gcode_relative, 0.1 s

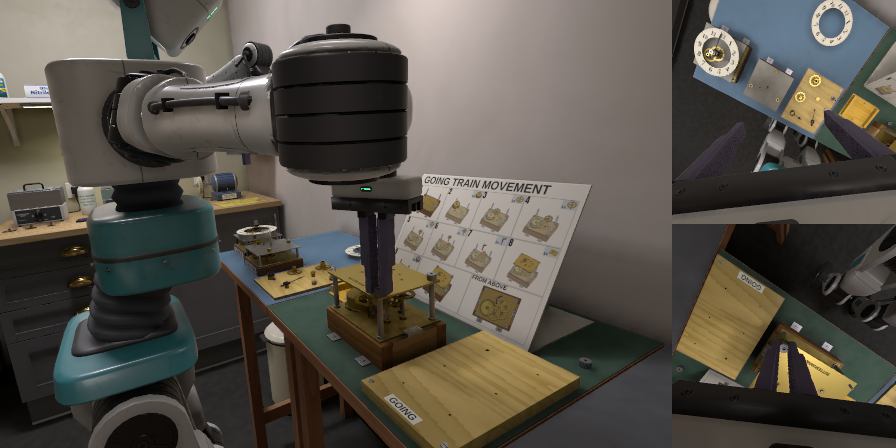R 321 -303 135, 0 0 -100, -41 91 0, 13. L 353 239 317, 0 0 -100, 61 -79 0, 128. Base. Camera 1 -772 357, 46 86 -21, 87 -49 -7

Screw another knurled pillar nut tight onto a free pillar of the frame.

T1 G91 G1 X0.0 Y0.0 Z0.0 A0.0 B0.0 C-11.6 S0.0
